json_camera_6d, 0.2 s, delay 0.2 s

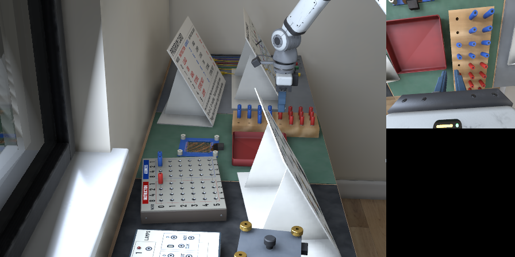R 279 -69 1942, 0 90 44, 8 -43 90, 18. Base. Camera 880, 0 -90 -43
{"arm": {"position": [0.279, -0.069, 1.942], "rotation": [-0.996, -0.039, 0.074, 0.084, -0.434, 0.897], "gripper": 0.018}, "base": [0.000, 0.000, 0.000]}

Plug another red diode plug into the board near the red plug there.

{"arm": {"position": [0.318, -0.064, 1.973], "rotation": [-0.995, -0.044, 0.090, 0.100, -0.430, 0.897], "gripper": 0.018}, "base": [0.000, 0.000, 0.000]}
